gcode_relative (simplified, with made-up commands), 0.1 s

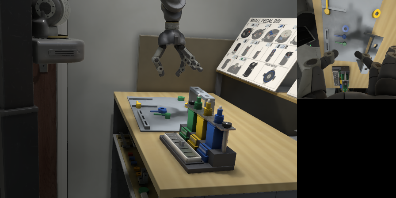R 501 -196 1029, 4 -1 -100, 90 -44 4, 50, tips 0 -37 176, 30 122 159, 0 35 178, -30 125 157. Base. Camera -450 -1146 1234, 64 73 -24, 76 -65 6

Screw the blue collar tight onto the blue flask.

G91 G1 X6.3 Y14.1 Z-22.6 A-0.4 B-0.1 C5.3 S49.7
